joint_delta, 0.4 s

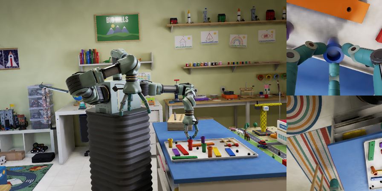R joints 111 51 -85 106 -122 136 97, 443 -275 331, 0 0 -100, 0 100 0, 142, tips 0 -82 147, 71 41 147, -71 41 147. L joints 82 64 -99 123 -130 94 -51, 389 310 57, 0 0 -100, 12 -99 0, 27, tips 0 22 146, 19 -11 146, -19 -11 147. Torso joints 362. Base. Camera 1398 -1209 557, -68 72 -11, 73 68 -5

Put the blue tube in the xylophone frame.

R500500500501500500500500 L527515506516514526484485t500493498i491505497m509505496 B500500500
